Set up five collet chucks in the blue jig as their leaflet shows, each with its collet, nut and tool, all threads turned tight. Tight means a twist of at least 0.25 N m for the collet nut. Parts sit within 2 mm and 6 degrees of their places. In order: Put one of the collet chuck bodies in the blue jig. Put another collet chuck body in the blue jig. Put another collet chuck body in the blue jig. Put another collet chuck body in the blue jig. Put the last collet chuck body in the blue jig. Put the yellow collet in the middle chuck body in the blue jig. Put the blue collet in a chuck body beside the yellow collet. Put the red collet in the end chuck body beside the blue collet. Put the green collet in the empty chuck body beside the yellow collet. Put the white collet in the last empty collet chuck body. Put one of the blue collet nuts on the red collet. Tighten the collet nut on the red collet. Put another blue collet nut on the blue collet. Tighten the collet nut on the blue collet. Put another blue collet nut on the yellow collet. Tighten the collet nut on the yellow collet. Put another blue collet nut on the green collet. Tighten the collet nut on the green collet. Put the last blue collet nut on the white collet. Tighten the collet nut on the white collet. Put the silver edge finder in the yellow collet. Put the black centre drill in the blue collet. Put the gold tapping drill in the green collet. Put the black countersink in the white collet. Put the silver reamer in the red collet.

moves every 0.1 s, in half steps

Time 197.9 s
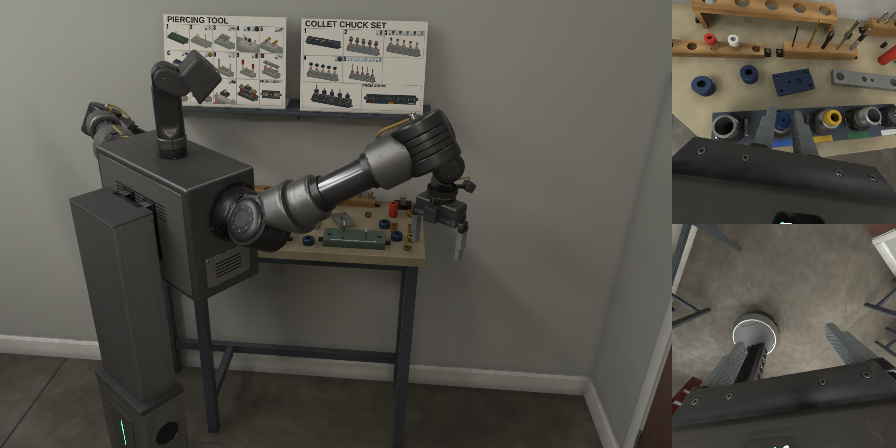C527 R562682568500600500573500432110e541595512 L396731724523574563594500465024e324651702

hold
L499500498
hold
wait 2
L498486504
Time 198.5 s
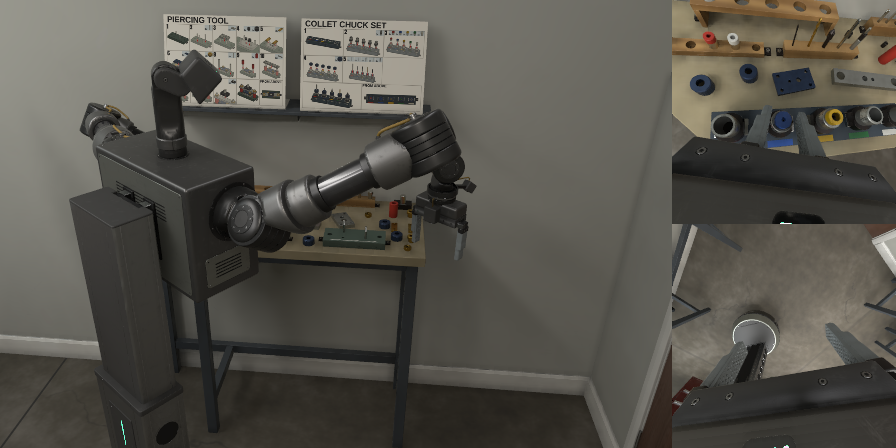C527 R562682568500600500573500432110e541595512 L396731724524574563594500465034e324651702

L493472512501500502500
L481470529
L468482546
L451500567
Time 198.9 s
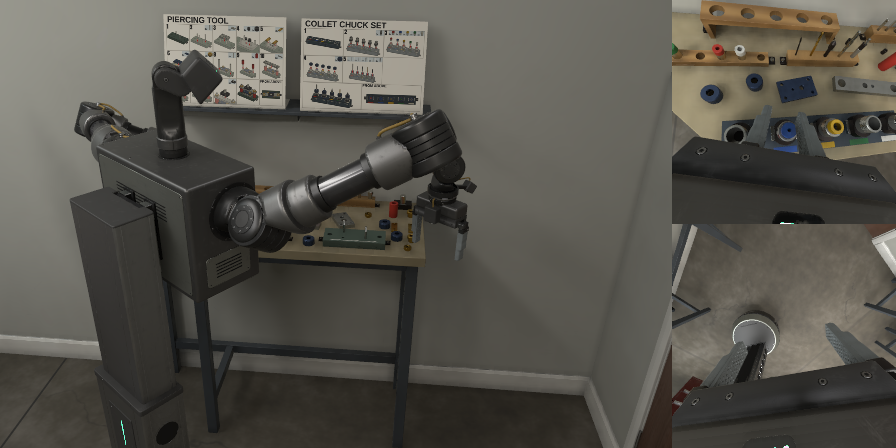C527 R562682568500600500573500432110e541595512 L393727729523574563594501465034e318650699

L441512581
L437522590
L437526593
L437530593
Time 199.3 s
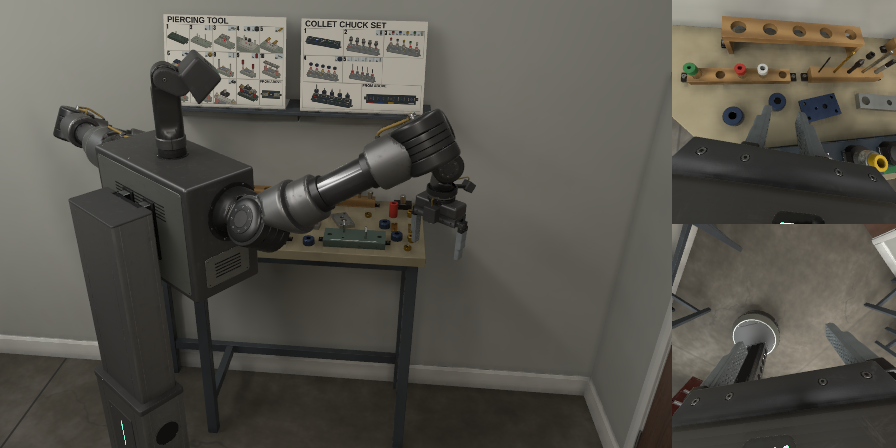C527 R561682568500600500573500432110e541595512 L381730745523574563594501465034e307650691

L437530590
L438530587
L442530582
L457532572
